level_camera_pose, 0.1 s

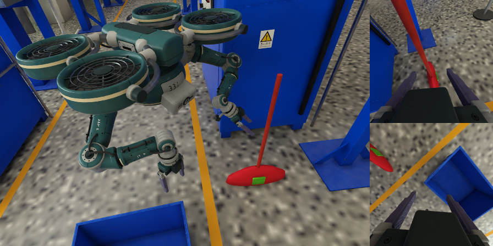R -105 703 455, 0 100 0, -65 0 -76, 80. L 263 741 769, 68 73 -2, -8 5 -100, 80. Camera 1251, -6 66 75, 100 9 0
R474676364500600500435500424080 L566685442568573498492505400080

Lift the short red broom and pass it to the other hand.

L570688446575566501501502400080
